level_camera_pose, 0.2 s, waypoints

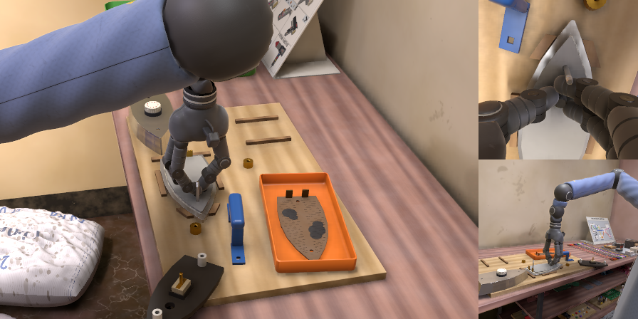R -57 776 1141, -3 100 2, -95 -2 -32, 0, tips 0 -11 176, 15 5 176, -15 16 178. Base. Camera 830, 2 53 85, 100 -3 0
R486694535497600502405498468000t500500500i500500500m500500500 B500500500

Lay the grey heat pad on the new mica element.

R486694535497600502405498469000t500498500i500502500m500501500
